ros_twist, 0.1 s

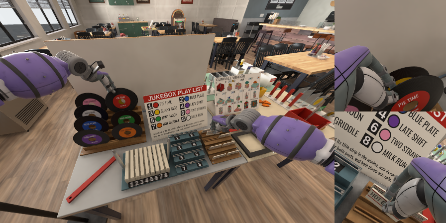R 558 -212 136, 1 -1 -100, 94 35 0, 0, tips 16 41 124, 21 55 125, 4 53 125, -12 51 121. L 632 354 317, 10 -27 -96, -94 -35 0, 0, tips 15 -40 124, 21 -53 125, 4 -51 125, -13 -50 122. Base. Head 6 42. Camera 142 9 640, 73 8 -67, 11 -99 0

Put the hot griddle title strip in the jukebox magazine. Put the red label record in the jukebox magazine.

right_twist: {linear: {x: -0.146, y: 0.149, z: 0.028}, angular: {x: -0.12, y: -0.13, z: 0.13}}
right_gripper: {position: 0.000}
right_thumb: {thumb_x: 0.000, thumb_y: 0.000, thumb_z: 0.000}
right_index: {index_x: 0.000, index_y: 0.000, index_z: 0.000}
right_middle: {middle_x: 0.000, middle_y: 0.000, middle_z: 0.000}
right_ring: {ring_x: 0.000, ring_y: 0.000, ring_z: 0.000}
left_twist: {linear: {x: -0.045, y: -0.022, z: 0.256}, angular: {x: 0.00, y: 0.00, z: 0.00}}
left_gripper: {position: 0.000}
left_thumb: {thumb_x: 0.000, thumb_y: 0.000, thumb_z: 0.000}
left_index: {index_x: 0.000, index_y: 0.000, index_z: 0.000}
left_middle: {middle_x: 0.000, middle_y: 0.000, middle_z: 0.000}
left_ring: {ring_x: 0.000, ring_y: 0.000, ring_z: 0.000}
cmd_vel: {linear: {x: 0.000, y: 0.000}, angular: {z: 0.00}}
head: {pan: 0.00, tilt: 0.00}
